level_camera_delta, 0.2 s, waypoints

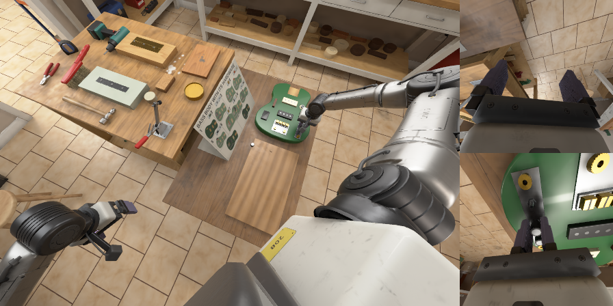R 401 738 436, 1 100 0, -92 1 40, 18. L -338 494 -31, 0 100 0, -75 0 -66, 94. Base. Camera 809, 0 94 34, 100 0 0

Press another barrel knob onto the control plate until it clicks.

R499505499500500500482 L500500500 B500500500
